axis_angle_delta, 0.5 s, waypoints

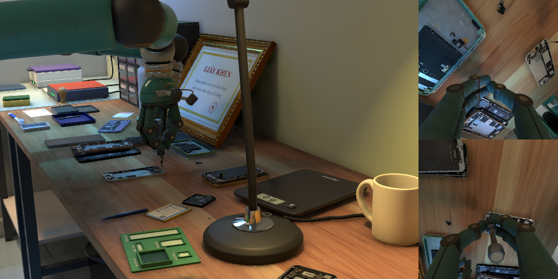R 518 -109 74, 0 0 -100, -99 -17 0, 4, tips 0 -10 145, 12 9 146, -12 13 146. L 564 42 38, -28 -12 -95, -70 -65 29, 0, tips 0 6 145, 12 -4 146, -12 -3 146. Base. Camera 71 -1256 391, 43 87 -25, 90 -45 -2

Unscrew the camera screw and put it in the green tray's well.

right position: -0.4 -0.1 0.0; rotation: 0.00 0.00 -1.00 58.7; gripper: 0.0; thumb: 0.0 2.1 -1.2; index: 0.0 -1.1 -0.5; middle: 0.0 -2.2 -1.1
left position: 0.0 0.0 0.0; thumb: 0.0 -0.2 -0.1; index: 0.0 0.2 -0.1; middle: 0.0 0.2 0.0
base: 0.0 0.0 0.0
